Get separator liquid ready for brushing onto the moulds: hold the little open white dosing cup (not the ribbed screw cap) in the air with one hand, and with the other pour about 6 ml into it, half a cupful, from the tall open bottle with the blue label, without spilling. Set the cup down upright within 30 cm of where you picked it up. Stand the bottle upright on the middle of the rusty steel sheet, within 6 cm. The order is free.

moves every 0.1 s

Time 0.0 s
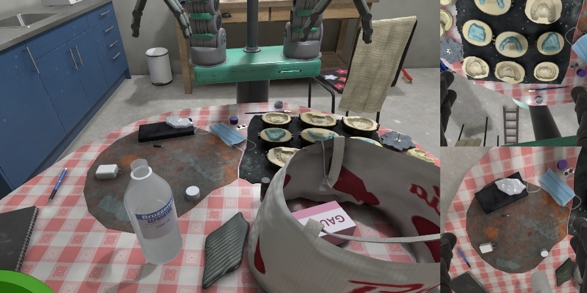C536 R457548447500600500598500482126t500425646i512574647m488574647e472463507 L568552433500600500402500518126t500575645i512426647m488426647e574471495

Lt500499500i500501500m500501500
R499501498499502500500 L499500501
R498503494498504501500 L499502502
R496507489497508501500 L498504504500499500500t500497501i500502501m500502501
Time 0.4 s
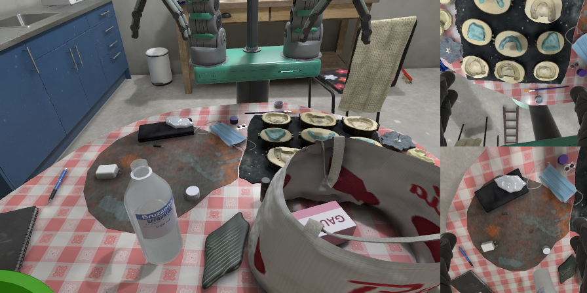C536 R457549446499600499598500479126t500425646i512574647m488574647e473463506 L568553434500600500402500518126t500574646i512427647m488427647e574471495

R493510483495512502500 L497505506t500499500i500501500m500501500
R491511478494514503500 L497507508500499500500t500498501i500501501m500501501
R492512476493516503500 L496509510t500494502i500505501m500505501
R492513475492517503500 L495510512500499500500t500498500i500502500m500502500
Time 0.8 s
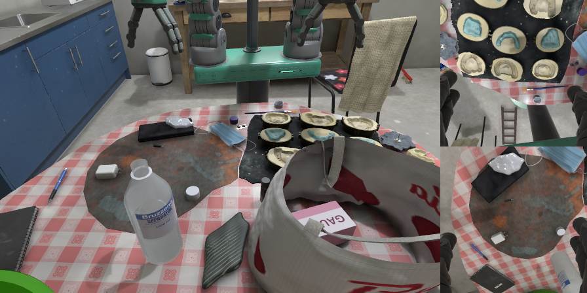C536 R453553437495600492591501459126t500425646i512574647m488574647e474467502 L567556437500600500401500517125t500571647i512429647m488429647e573471498

R491513475492517502500 L495510512500498500500t500493502i500505502m500505502
R491513476492517502500t500503501i500498501m500498501 L495513514500498500500t500502499i500499499m500499499
R491513475491517502500t500506503i500495502m500495502 L493514516500498500500t500499499i500502499m500502499
R491513476490516501500t500502501i500498501m500498501 L492514517500498500500t500500498i500501498m500501498
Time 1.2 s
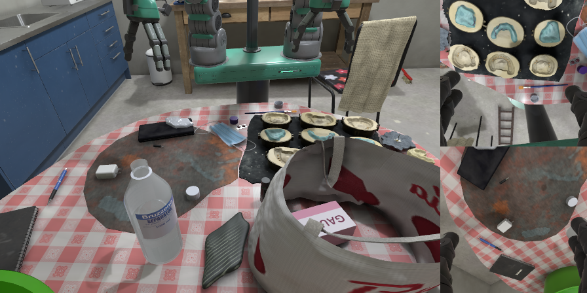C536 R448560425487597482576498435125t500429647i512571648m488571648e475472496 L564562444500600500401500514118t500568647i512433647m488433647e570471503

R492513475490516501500t500504501i500497501m500497501 L492515518500498500500t500498499i500502499m500502499
R492512476490516500500t500498499i500501499m500501499 L492516519501497500500t500497499i500504499m500504499
R492511476489516500500t500503501i500498501m500498501 L492518519501497500500t500496500i500505500m500505500
R493511477489516500500t500498499i500502499m500502499 L492518518500498500500i500505500m500505500
